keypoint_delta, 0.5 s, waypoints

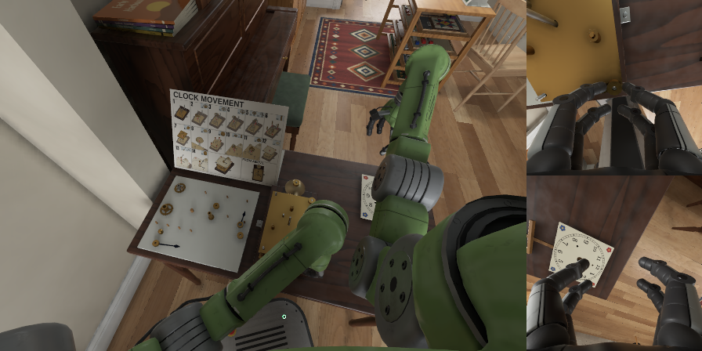R 382 546 511, 0 100 0, -21 0 98, 69, tips 18 -43 146, 18 43 147, -18 43 147, -18 -43 147. L 105 635 154, 0 100 0, 92 0 -40, 21, tips 19 18 147, 18 -19 147, -18 -12 145, -18 13 145. Base. Camera 750, 0 82 57, 100 0 0

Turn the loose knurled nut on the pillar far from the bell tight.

R500500500501500496499500504i500500500m500500500r500500500 L517500501504500542493500461t500504500i500496499m500490501r500508501 B500500500
